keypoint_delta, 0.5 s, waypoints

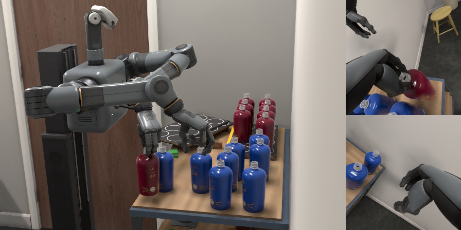R 55 520 1338, 0 100 0, 98 0 -21, 40, tips 17 18 124, 26 75 125, 6 75 124, -13 40 67. L -106 597 1544, 0 100 0, -45 0 89, 15, tips 17 -30 123, 25 -65 124, 6 -59 124, -13 -41 58. Base. Camera 803, -1 29 96, 100 3 0

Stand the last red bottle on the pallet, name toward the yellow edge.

R500500500t500500500i500500500m500500500r500500501 L499473495508500489493500513t502477492i499511496m500512494r500500499 B500500500
